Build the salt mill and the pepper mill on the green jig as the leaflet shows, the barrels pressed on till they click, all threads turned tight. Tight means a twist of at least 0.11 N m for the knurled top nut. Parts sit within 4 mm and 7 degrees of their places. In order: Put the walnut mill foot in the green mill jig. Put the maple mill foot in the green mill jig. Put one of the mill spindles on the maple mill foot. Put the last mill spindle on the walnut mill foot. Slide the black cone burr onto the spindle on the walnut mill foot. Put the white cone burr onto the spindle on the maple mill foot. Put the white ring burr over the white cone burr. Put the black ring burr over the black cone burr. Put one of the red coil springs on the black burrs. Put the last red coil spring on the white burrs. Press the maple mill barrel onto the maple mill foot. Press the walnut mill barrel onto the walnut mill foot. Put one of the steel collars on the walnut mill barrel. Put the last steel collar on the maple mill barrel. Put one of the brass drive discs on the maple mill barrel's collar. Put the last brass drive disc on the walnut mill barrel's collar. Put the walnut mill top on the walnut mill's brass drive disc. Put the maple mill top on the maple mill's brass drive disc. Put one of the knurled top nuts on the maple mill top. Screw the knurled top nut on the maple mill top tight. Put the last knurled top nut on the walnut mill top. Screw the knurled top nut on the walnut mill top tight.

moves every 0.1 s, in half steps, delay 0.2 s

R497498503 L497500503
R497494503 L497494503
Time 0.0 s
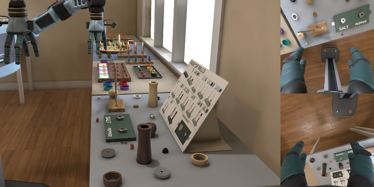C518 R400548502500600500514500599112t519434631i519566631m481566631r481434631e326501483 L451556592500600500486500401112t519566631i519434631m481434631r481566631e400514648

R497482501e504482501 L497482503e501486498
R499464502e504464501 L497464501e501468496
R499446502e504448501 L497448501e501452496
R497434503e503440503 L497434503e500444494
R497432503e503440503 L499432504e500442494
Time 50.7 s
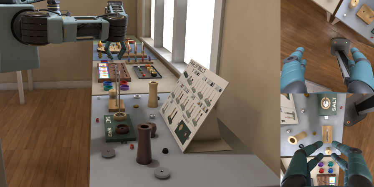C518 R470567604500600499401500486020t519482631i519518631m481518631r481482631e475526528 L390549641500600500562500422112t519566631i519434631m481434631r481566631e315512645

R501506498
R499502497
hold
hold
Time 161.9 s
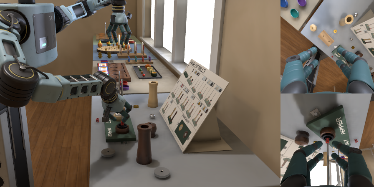C518 R481610521520576561405500531022t518481631i519519631m481519631r481481631e421552430 L474549611500600500579500439049t518532631i519467631m481468631r481532631e425513666

hold
hold
L496504499500506500500t500494500i500506500m500505501r500494500
L493510496497514501500t500488500i500512500m500512501r500488500
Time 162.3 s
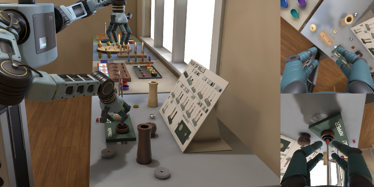C518 R480609517520576561405500531022t518481631i519519631m481519631r481481631e419550428 L474549611500600500579500439049t518532631i519467631m481468631r481532631e425513666

L486526491494530504500i500512500
L479544487493546508500t500497499i500505499m500505499r500494499
L472558482492560512500t500497500i500504500m500503500r500497500
L469568479491570514500t500497500i500504499m500505499r500495499e499508502
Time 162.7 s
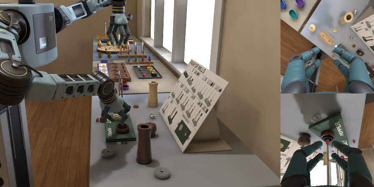C518 R480609517520577561405500531022t518481631i519519631m481519631r481481631e419550428 L474551610499600499574500433031t518523631i519476631m481477631r481523631e425514667

L468572476490574516500t500498500i500502500m500502500r500499500
L466574476492576516500t500498500i500505499m500505499r500495499
L466574476494578517500t500501500i500500501m500499500r500501500
L467576474494578517500
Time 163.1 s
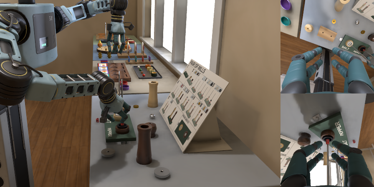C518 R480609517520577561405500531022t518481631i519519631m481519631r481481631e419550428 L469561607491599496546501411024t518520631i519480631m481481631r481519631e425516667

L467576474496578518500t500501500
L465576473500578519500i500499500
L465576473502578518500e562488466
L465576473504578518500
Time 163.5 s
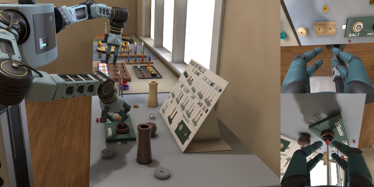C518 R480609517520577561405500531022t518481631i519519631m481519631r481481631e419550428 L464574603479598500503501400024t518520631i519480631m481481631r481520631e430516665

L465574473505578516500
L465574473507578517500
L465574473507578515500
L465576473510578514500
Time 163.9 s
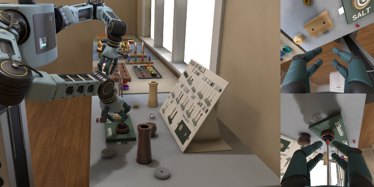C518 R480609517520577561405500531022t518481631i519519631m481519631r481481631e419550428 L459587599472595513460501408024t518520631i519480631m481480631r481520631e442515658

L466572469513578513500
L471566462513578511500e581524394
L477554450514578509500e578520379
L485542438514578507500
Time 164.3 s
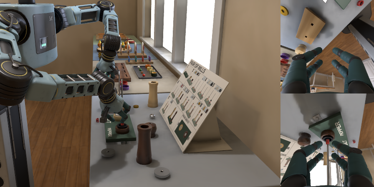C518 R480609517520577561405500531022t518481631i519519631m481519631r481481631e419550428 L453599595473591531424500435024t518520631i519480631m481480631r481520631e455517646

L494530426515578505500
L499522417516578503500
L502516414516578501500
R497498501 L500516413517578500500
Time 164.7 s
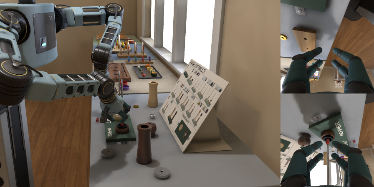C518 R480609517520577561405500531022t518481631i519519631m481519631r481481631e419550428 L451607586487586549404500473024t518520631i519480631m481480631r481520631e467521625

L501518416516576497500
L499520422514572496500
L501528437512560496500
L499532453508546496500
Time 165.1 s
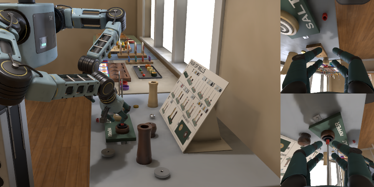C518 R480609517520576561405500531022t518481631i519519631m481519631r481481631e419550428 L453610572510581558401500517024t518520631i519480631m481480631r481520631e471525601

L499530472505530498500
L498524487
L499516496
hold
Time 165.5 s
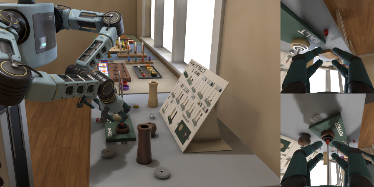C518 R480609517520576561405500531022t518481631i519519631m481519631r481481631e419550428 L453614563528577558411499545024t518520631i519480631m481480631r481520631e469528586

hold
hold
hold
hold
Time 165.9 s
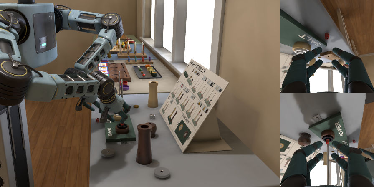C518 R480609517520576561405500531022t518481631i519519631m481519631r481481631e419550428 L453616562530576557412500547024t518520631i519480631m481480631r481520631e468530584

L499498504
L500500506
hold
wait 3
L499504502
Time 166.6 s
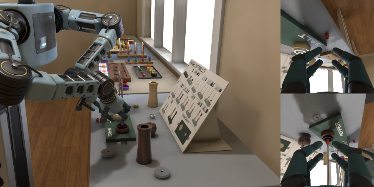C518 R480609517520576561405500531022t518481631i519519631m481519631r481481631e419550428 L454616563530577557412500547024t518520631i519480631m481480631r481520631e469530585

L499512502
L499526502
L497536501
L497544501
L497546501
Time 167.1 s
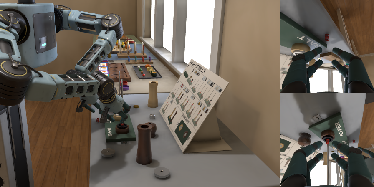C518 R480609517520576561405500531022t518481631i519519631m481519631r481481631e419550428 L454620563530576557412500547024t518520631i519480631m481480631r481520631e468532584

L499538502498500499500
L499528502
L499516502
L497508501
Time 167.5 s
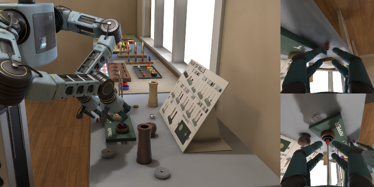C518 R480609517520576561405500531022t518481631i519519631m481519631r481481631e419550428 L454626563530576557412500547024t518520631i519480631m481480631r481520631e467535583

hold
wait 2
Lt500496500i500505500m500504500r500496500
hold
Lt500496500i500505500m500504500r500496500
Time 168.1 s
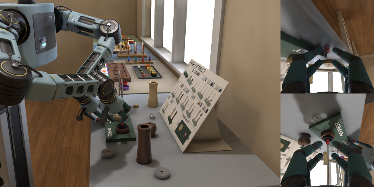C518 R480609517520576561405500531022t518481631i519519631m481519631r481481631e419550428 L454627563530577557412500547024t518520631i519480631m481480631r481520631e467537582

Lt500496500i500505500m500504500r500496500
Lt500496500i500505500m500504500r500496500
Lt500496500i500505500m500504500r500496500
Lt501500500i500501500m500504500r500496500
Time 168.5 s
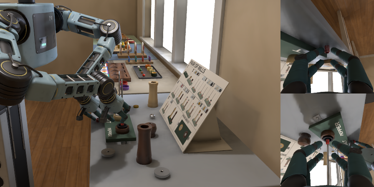C518 R480609517520576561405500531022t518481631i519519631m481519631r481481631e419550428 L454627563530577557412500547014t518516631i519485631m481484631r481516631e467537582

Lt500498499i500504498m500502499r500498499
Lt500495498i500509496m500506497r500494497
Lt500494498i500511496m500507497r500493497
Lt500493498
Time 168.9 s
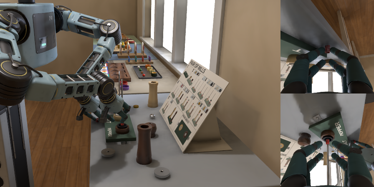C518 R480609517520576561405500531022t518481631i519519631m481519631r481481631e419550428 L454627563530577557412500547011t519514631i519487631m481489631r481511631e467537582

hold
L499498502
L499494502i500510496
L499482502498498499500
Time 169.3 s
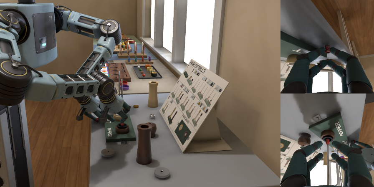C518 R480609517520576561405500531022t518481631i519519631m481519631r481481631e419550428 L454627563530577557412500547008t519513631i519488631m481493628r481507628e467537582

L499466502496494501500
L502442501490486505500
L506418502480474510500
L510398501470462513500
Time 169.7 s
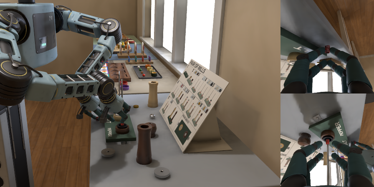C518 R480609517520576561405500531022t518481631i519519631m481519631r481481631e419550428 L454624563529578556411501545008t519513631i519488631m481493629r481507628e468533585

L514384503462452512500
L515374501456444510500
L515370501452442509500
L514370503452440505500
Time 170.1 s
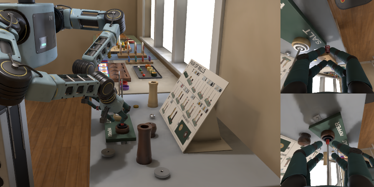C518 R480609517520576561405500531022t518481631i519519631m481519631r481481631e419550428 L455611563515586548404500529008t519513631i519488631m481493629r481507628e471524597

L514370503451440500500
L514374503453440496500
L512380502456440493500
L512398502465436492500
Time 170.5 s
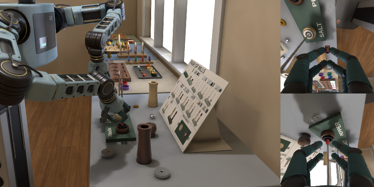C518 R480609517520576561405500531022t518481631i519519631m481519631r481481631e419550428 L457590562500597526400501497008t519513631i519488631m481493629r481507628e468514620

L513422500473432493500
L515446499485428495500e476478534
L516464497492424497500e487482514
L516476495496422499500e493482502
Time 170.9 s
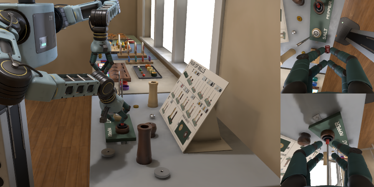C518 R480609517520576561405500531022t518481631i519519631m481519631r481481631e419550428 L459573562500600504407501463008t519513631i519488631m481493629r481507628e461509636

L516482495498422499500
L516484495500422500500
L516484495500422500500
L516484497500422500500
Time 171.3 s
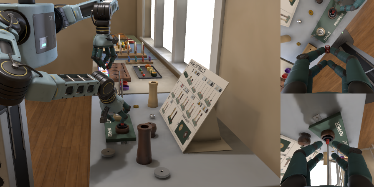C518 R480609517520576561405500531022t518481631i519519631m481519631r481481631e419550428 L462568561500600500431500427008t519513631i519488631m481493629r481507628e459506637

L516484497500422500500
L516484497500422500500e498484493
L516484495500422500500e498482493
L516484495501420498500e498478489
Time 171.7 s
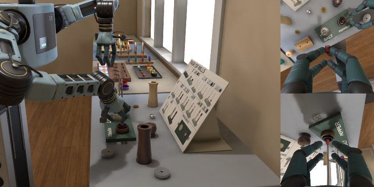C518 R480609517520576561405500531022t518481631i519519631m481519631r481481631e419550428 L465565560500600500469500405008t519513631i519488631m481493629r481507628e459504636

L516484495501422498500
L516484497500422500500
L516484497500422500500
L516486497497422501500t500495498i501511496
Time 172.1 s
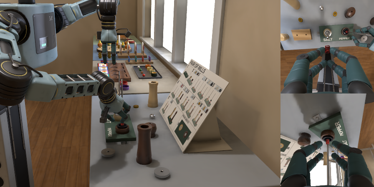C518 R480609517520576561405500531022t518481631i519519631m481519631r481481631e419550428 L469563559500600500518500402008t519513631i519488631m481493629r481507628e458500635

L516486497497422503500i501511496
L516488497493426508500i501511496
L515490499486430516500i501510496
L515494501476436521500i501510496
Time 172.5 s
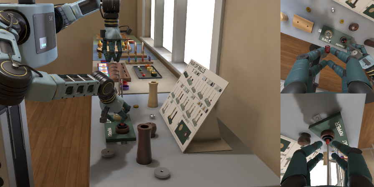C518 R480609517520576561405500531022t518481631i519519631m481519631r481481631e419550428 L471561559499600499554500416008t519513631i519488631m481493629r481507628e458499634

L515498501468438525500i501510496e479524548
L514500503462440525500i501510496
L512500502458442524500i501510496
L512500502455442520500i501510496
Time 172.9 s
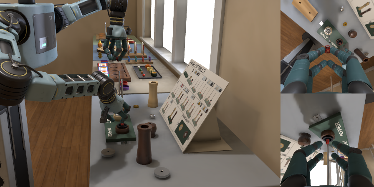C518 R480609517520576561405500531022t518481631i519519631m481519631r481481631e419550428 L474560558491599486582499442008t519513631i519489631m481493629r481507628e456502639

L510500501452442515500i501510496
L509502503454444512500i502510496
L508506503455446508500i502510496
L506514502463456504500i502510496
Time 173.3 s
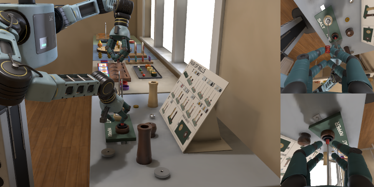C518 R480609517520576561405500531022t518481631i519519631m481519631r481481631e419550428 L476560557489591459596500472008t519513631i519489631m481493629r481507628e450508649

L504524501472468503500i502510496
L500528500483480500500i502510496
L500526500i502510496
L498518499i502510496
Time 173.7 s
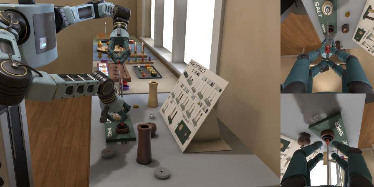C518 R480609517520576561405500531022t518481631i519519631m481519631r481481631e419550428 L478562557499579439600500499008t519513631i519489631m481493629r481507628e442515658

L498510499498498499500i502510496
Li502510496
Li502510496
Li502510496
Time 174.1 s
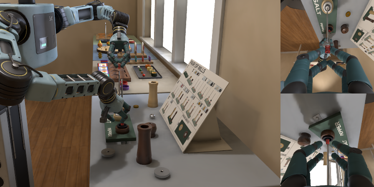C518 R480609517520577561405500531022t518481631i519519631m481519631r481481631e419550428 L478565557502577436600500503008t519513631i519489631m481493629r481507628e440517659

Li502510496
Li502510496
Li502510496
L498498499i502510496
L497498497i502510496
Li502510496
Li502510496
Li502510496
